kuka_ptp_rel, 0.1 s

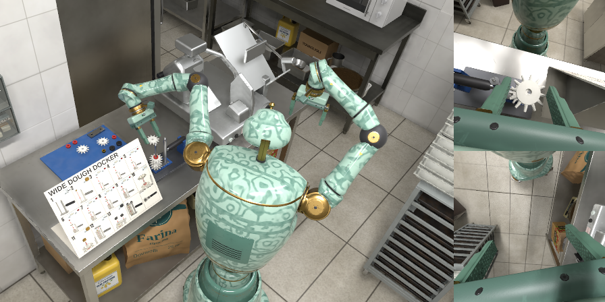R joints 158 22 -92 87 -91 141 -161, 338 -85 458, 0 0 -100, 0 100 0, 110. L joints 131 20 90 106 -102 -126 -2, 163 495 208, -20 -64 -74, -96 29 1, 57. Torso joints 267. Base. Camera -979 -215 1498, 67 22 -71, 40 -91 11

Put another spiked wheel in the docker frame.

L: PTP_REL {A1 -0.03, A2 -0.41, A3 0.18, A4 0.73, A5 0.33, A6 0.04, A7 0.69}
L: GRIP(53.2)
